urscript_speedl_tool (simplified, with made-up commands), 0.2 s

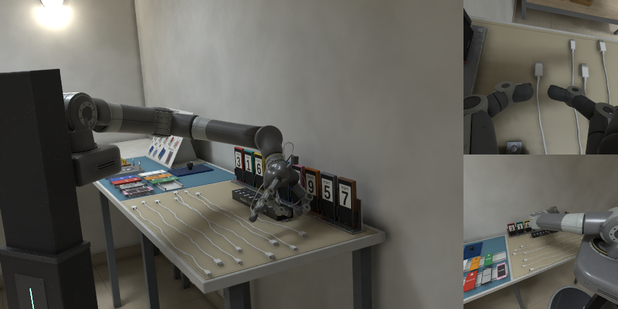R 154 486 1449, 20 74 -65, -89 -14 -44, 19, tips 0 -22 158, 30 125 157, 0 20 160, -30 125 157. Base. Camera 537, -1 19 98, 100 7 0

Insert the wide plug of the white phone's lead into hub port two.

speedl(in_tool([0.009, -0.003, 0.078, 0.00, 0.00, 0.00]), a=5)
rq_move(223)
set_thumb([0.000, 0.000, 0.000])
set_index([0.000, 0.000, 0.000])
set_middle([0.000, 0.000, 0.000])
set_ring([0.000, 0.000, 0.000])
set_base([0.000, 0.000, 0.00])
